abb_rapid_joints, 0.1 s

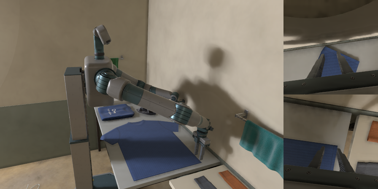R joints 74 38 -107 70 -94 60 -149, 672 -338 44, 0 0 -100, 7 -100 0, 46. L joints 55 18 -67 62 49 -76 45, 742 152 42, 17 2 -99, 7 -100 0, 45. Torso joints 849. Base. Camera -20 -1238 900, 27 89 -36, 96 -28 2
T_ROB_R: MoveAbsJ [73.5,38.0,-106.7,70.2,-94.3,60.4,-148.7], vmax, fine, tool0;
T_ROB_R: g_MoveTo 45.5;
T_ROB_L: MoveAbsJ [55.2,17.6,-67.1,62.2,48.6,-76.3,45.3], vmax, fine, tool0;
T_ROB_L: g_MoveTo 45.4;
Set_torso [849.2];
Set_base [0.0,0.0,0.0];

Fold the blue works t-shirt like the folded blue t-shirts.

T_ROB_R: MoveAbsJ [71.7,36.8,-106.7,67.9,-94.6,58.8,-149.5], vmax, fine, tool0;
T_ROB_L: MoveAbsJ [54.6,16.6,-67.9,59.2,48.4,-73.7,44.4], vmax, fine, tool0;
